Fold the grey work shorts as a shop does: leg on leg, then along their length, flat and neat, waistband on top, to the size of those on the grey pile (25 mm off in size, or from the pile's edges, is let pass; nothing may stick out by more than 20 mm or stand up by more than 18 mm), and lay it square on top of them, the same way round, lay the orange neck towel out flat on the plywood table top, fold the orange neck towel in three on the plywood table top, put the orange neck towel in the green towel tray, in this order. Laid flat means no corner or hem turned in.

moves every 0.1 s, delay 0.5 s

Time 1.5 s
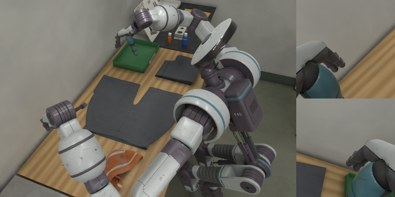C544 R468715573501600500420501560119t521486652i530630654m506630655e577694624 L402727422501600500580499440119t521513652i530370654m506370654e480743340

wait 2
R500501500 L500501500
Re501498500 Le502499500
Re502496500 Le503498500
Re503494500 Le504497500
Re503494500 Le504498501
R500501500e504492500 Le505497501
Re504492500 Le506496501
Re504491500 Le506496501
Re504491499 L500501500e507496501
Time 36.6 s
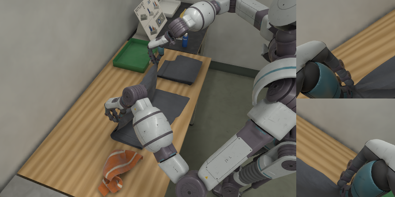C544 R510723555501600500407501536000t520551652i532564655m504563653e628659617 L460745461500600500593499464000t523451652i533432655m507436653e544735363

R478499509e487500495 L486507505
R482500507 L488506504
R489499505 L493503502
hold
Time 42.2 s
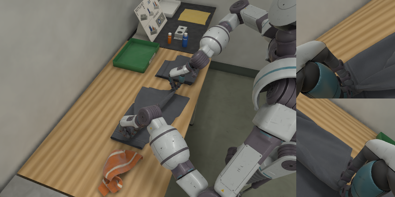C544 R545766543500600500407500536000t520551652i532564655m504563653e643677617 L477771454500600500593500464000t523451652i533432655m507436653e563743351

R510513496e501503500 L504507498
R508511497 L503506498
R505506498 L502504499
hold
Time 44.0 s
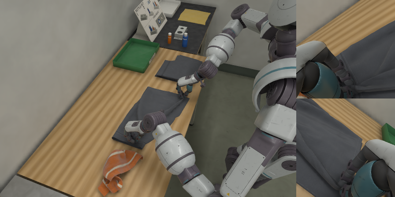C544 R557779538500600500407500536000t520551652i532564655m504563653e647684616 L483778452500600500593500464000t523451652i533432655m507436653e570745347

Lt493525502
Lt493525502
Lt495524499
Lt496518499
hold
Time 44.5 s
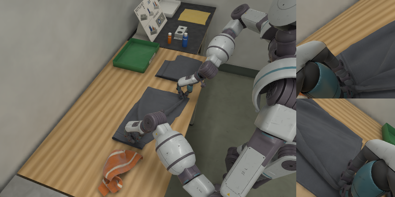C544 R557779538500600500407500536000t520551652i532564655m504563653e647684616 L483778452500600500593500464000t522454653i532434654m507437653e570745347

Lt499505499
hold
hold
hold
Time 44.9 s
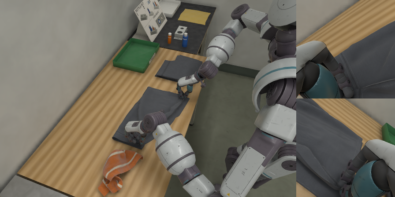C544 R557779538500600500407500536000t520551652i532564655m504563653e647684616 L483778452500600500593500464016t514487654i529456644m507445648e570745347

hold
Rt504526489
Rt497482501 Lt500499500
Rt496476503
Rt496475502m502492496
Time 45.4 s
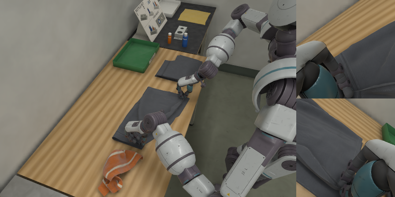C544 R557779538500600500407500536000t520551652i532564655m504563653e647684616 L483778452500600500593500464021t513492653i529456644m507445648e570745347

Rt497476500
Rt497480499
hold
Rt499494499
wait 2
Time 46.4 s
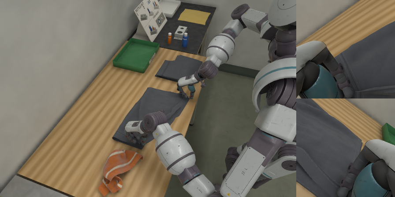C544 R557779538500600500407500536018t513508653i528541644m507554649e647684616 L483778452500600500593500464020t513491653i529456644m507445648e570745347

Lt497509500i500492502m499489502
Lt497517498i500491502m500489502
Lt497518497i500488504m500487503
Lt497516496i500488504m500489503
Lt498516495i500487504
Lt498517493i500487503
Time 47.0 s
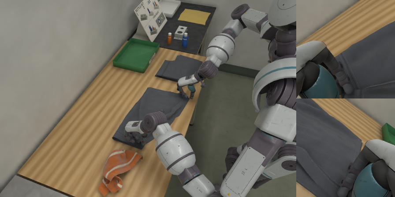C544 R557779538500600500407500536018t513508653i528541644m507554649e647684616 L483778452500600500593500464034t512495653i529447647m506434651e570745347

Lt498514494i500488502
hold
hold
hold
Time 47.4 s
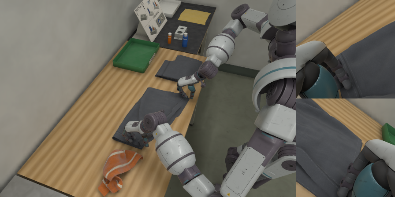C544 R557779538500600500407500536018t513508653i528541644m507554649e647684616 L483778452500600500593500464070t508516649i529431652m506420654e570745347

hold
Rt498493500i501508503m500509501
Rt498494501
Rt497487499i501508503m500510502
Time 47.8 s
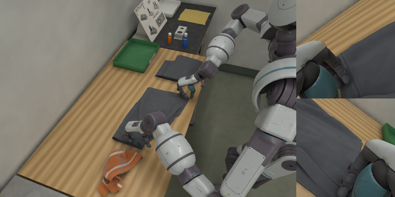C544 R557779538500600500407500536018t513508653i528541644m507554649e647684616 L483778452500600500593500464086t507526645i529420654m506420655e570745347

Rt497483496i500508502m500512503
Rt497481494i500508502m499512503
Rt498482494i500510503m499513503
Rt498484493i500512504m500510502
Rt498488494i500512504
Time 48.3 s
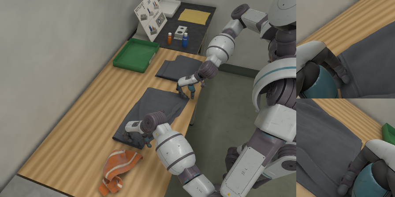C544 R557779538500600500407500536035t511500653i529549646m507563650e647684616 L483778452500600500593500464087t507527644i529419654m506420655e570745347

Ri500512503
Rt500498499i501512503
Ri501512502
hold
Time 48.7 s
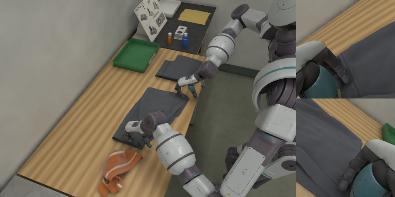C544 R557779538500600500407500536073t507477646i529561650m506578654e647684616 L483778452500600500593500464088t507528644i529419654m506420655e570745347

hold
R500501497i500501500 L504501500
R499502494 L507501499
R499503492 L511501499
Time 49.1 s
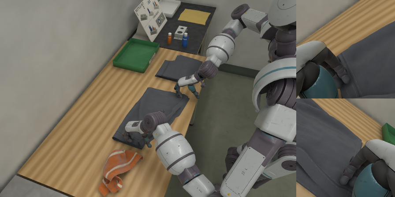C544 R557779538500600500407500536087t507471643i530575654m506581654e647684616 L483778452500600500593500464088t507528644i529419654m506420655e570745347

R499502492 L512501499
R501502493 L514501499
R503502493 L515501499
R505502495 L516501498
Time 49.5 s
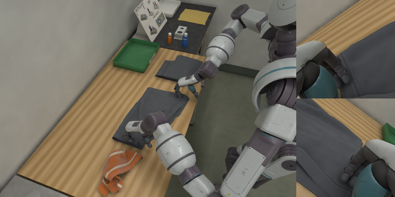C544 R557779537500600500407500536089t507471643i530581654m506581654e646684616 L485779452500600500593500464088t507528644i529419654m506420655e571745347

R506501497 L518501498
R508500498 L518500498
R509500497 L518500498
R510501496 L517501498
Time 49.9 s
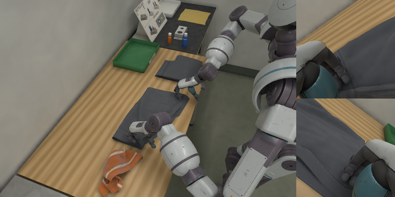C544 R557780534500600500407500536089t507471643i530581654m506581654e644686615 L490779451500600500593500464088t507528644i529419654m506420655e574745345

R510501496 L515500498e506498492
R510501496 L514501498
R509500496e502498501 L513500498
R508500496 L512500498
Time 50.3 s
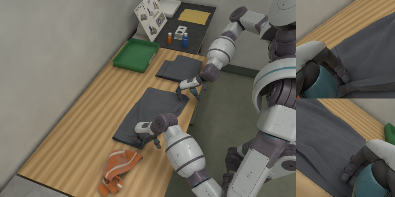C544 R560780533500600500407500536089t507471643i530581654m506581654e645687615 L496779451499600500593501464089t507529644i529419654m506420655e577746343

R507499497 L509500498
L505501499
hold
L500500500
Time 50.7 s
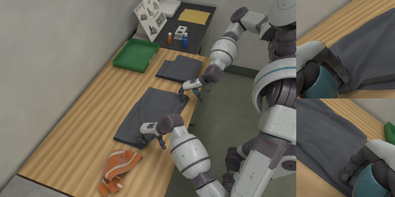C544 R564780531500600500407500536090t507471643i530581654m506581654e647688615 L503779450499600500593500464089t507529644i529419654m506419655e581745339

L500500500
hold
hold
R501500499 L497500499
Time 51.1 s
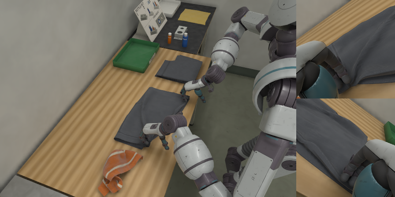C544 R566780530500600500407500536090t507471643i530581654m506581654e648687615 L506779449500600500593500464089t507529644i529419654m506419655e583745338

R501501498 L494500498
R501501496 L491500497
R501500496 L490500496
R501500495 L489501496
R501500495 L489501496
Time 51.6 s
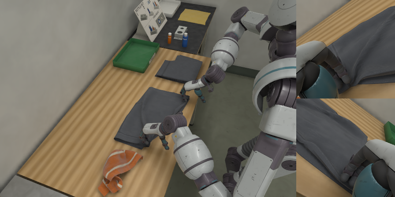C544 R566780530500600500407500536090t507471643i530581654m506581654e648687615 L506779449500600500593500464089t507529643i529419654m506419655e582745338

R501500496 L491501496
R500500498 L493500497
R500500499 L496500498
hold
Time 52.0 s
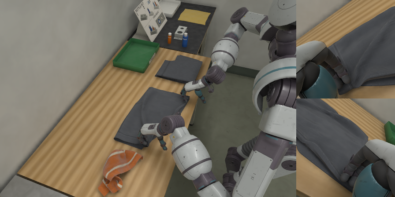C544 R567780529500600500407500536090t507471643i530581654m506581654e647689614 L502779448500600500593500464089t507529643i529419654m506419655e581744338

hold
hold
R501490500 L500493500
R500480500 L499486500
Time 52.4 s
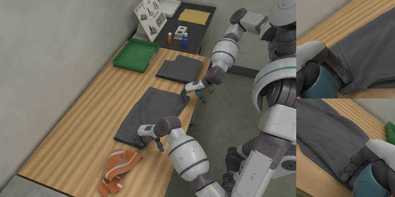C544 R567780527500600500407500536090t507471643i530581654m506581654e646689614 L498779446500600500593500464089t507529643i529419654m506419655e580743338

R497475499e498488504 L498479500
R492477498 L498479500
R483478495 L494478498
R473479493 L489478495
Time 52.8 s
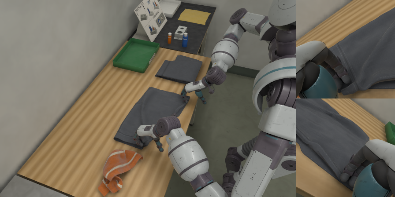C544 R567780527500600500407500536090t507471643i530581654m506581654e646689614 L498779446500600500593500464089t507529643i529419654m506419655e580743338

R464483491 L484479492
R459487491e462500493 L482482491
R460492490e462500492 L482486490
R464495492 L484488491
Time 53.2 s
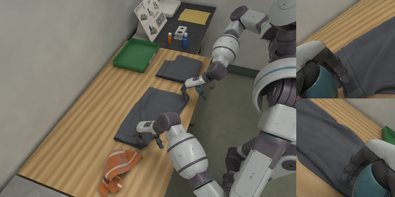C544 R564769527500600500407500536090t507471643i530581654m506581654e644685615 L497770446500600500593500464089t507529643i529419654m506419655e576742338

R478498495 L491494494
hold
hold
L501499501
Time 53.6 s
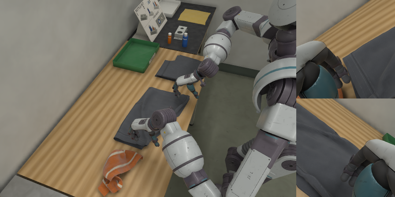C544 R548764523500600500407500536090t507471643i530581654m506581654e629685612 L490762443500600500593500464089t507529643i529419654m506419655e571738337

hold
hold
L499501500
hold
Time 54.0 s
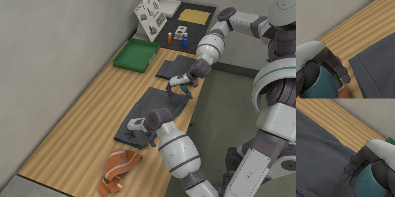C544 R543763522500600500407500536090t507471643i530581654m506581654e625686611 L488761441500600500593500464089t507529643i529419654m506419655e569737336

hold
hold
R497502493
R494504485
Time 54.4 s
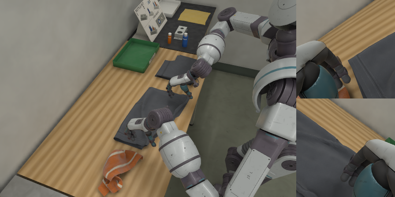C544 R543763522500600500407500536090t507471643i530581654m506581654e625686611 L488761441500600500593500464090t507529643i529419654m506419655e569737336

R492506479
R492508477e476512487
R493512477e476513486
R493514478e478515485
R494517480e483517486
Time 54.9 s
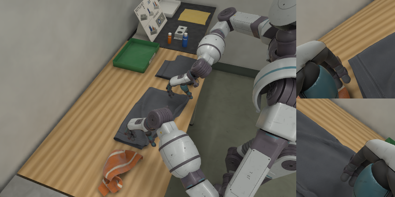C544 R542764520500600500407500536090t507471643i530581654m506581654e622688609 L488761441500600500593500464090t507529643i529419654m506419655e569737336

R495518483e486516487
R498519486e490514489
R499520489e494513491
R500518492e497511493
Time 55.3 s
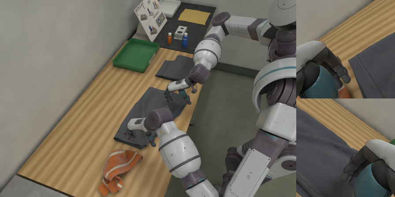C544 R539767512500600500407500536090t507471643i530581654m506581654e615692605 L488761441500600500593500464090t507529643i529419654m506419655e569737336

R500516495e499509495
R500510497
R500503499
hold
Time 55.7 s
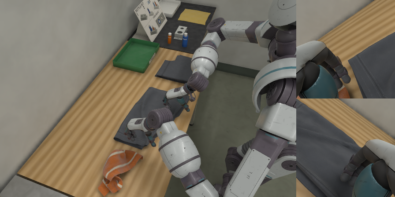C544 R537774505500600500407500536090t507471643i530581654m506581654e608699599 L488761441500600500593500464090t507529643i529419654m506419655e569737336

hold
R502500499
R504500498
R507500497
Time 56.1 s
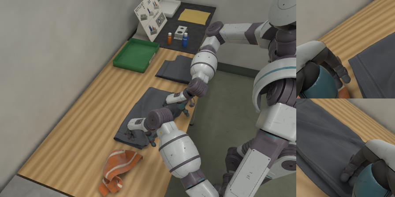C544 R537781502500600500407500536090t507471643i530581654m506581654e607702597 L488761441500600500593500464090t507529643i529419654m506419655e569737336

R508500497
R509501497
R509501497
R510501496
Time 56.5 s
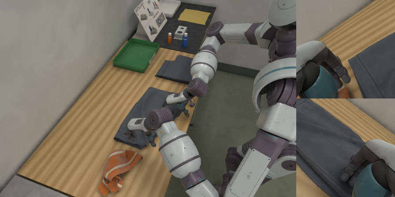C544 R538781502500600500407500536090t507471643i530581654m506581654e607702597 L488761441500600500593500464090t507529643i529419654m506419655e569737336

R509500496
R509500496e500500500
R508500497e500499501
R507500498
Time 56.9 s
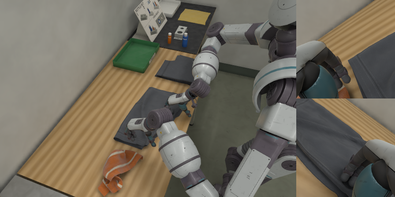C544 R541781501500600500407500536090t507471643i530581654m506581654e609704597 L488761441500600500593500464090t507530643i529419654m506419655e569737336

R505500498
R503500499
hold
hold
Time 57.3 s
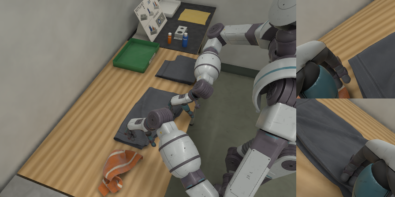C544 R544781499500600500407500536090t507471643i530581654m506581654e609705597 L488761441500600500593500464090t507530643i529419654m506419655e569737336

hold
R502500499
R503500498
R504500498
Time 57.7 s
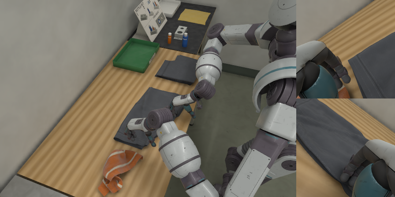C544 R547781499500600500407500536090t507471643i530581654m506581654e610705597 L488761441500600500593500464090t507530643i529419654m506419655e569737336

R504500498
R504500499
R503499499
R502495499
R502490499
